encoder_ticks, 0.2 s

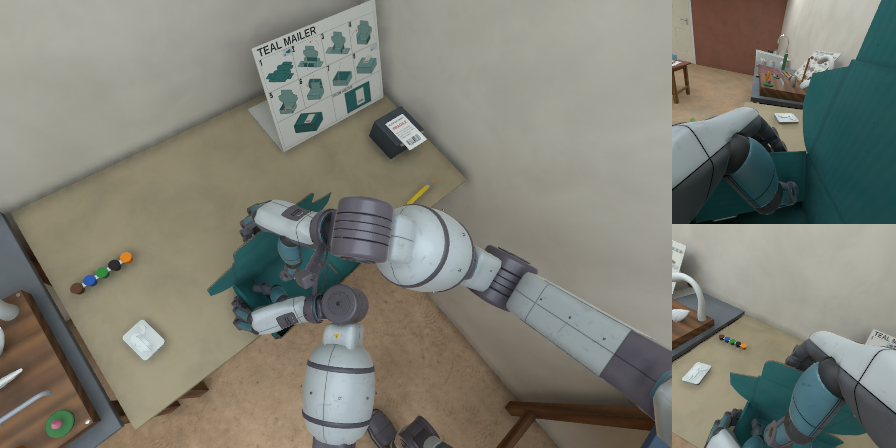R joints 49 18 -39 115 25 -94 51, 650 37 274, -2 24 -97, 100 6 -1, 81, tips 21 7 153, 30 108 155, 5 109 154. L joints 25 7 -41 96 -45 -101 140, 651 93 52, 71 10 -70, 9 -99 -5, 30, tips 23 -29 152, 30 -80 154, 5 -80 154. Torso joints 551. Base. Camera 456 173 950, 22 -37 -90, -62 -76 16
2604,2256,1606,3354,2333,977,2628,81,21,7,153,30,108,155,5,109,154,2330,2126,1582,3145,1536,900,3640,30,23,-29,152,30,-80,154,5,-80,154,551,0,0,2048

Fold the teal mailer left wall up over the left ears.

2606,2255,1606,3350,2334,978,2627,81,21,7,153,30,109,155,5,109,154,2346,2124,1558,3096,1496,890,3629,14,23,-42,150,30,-70,151,7,-74,152,550,0,0,2048
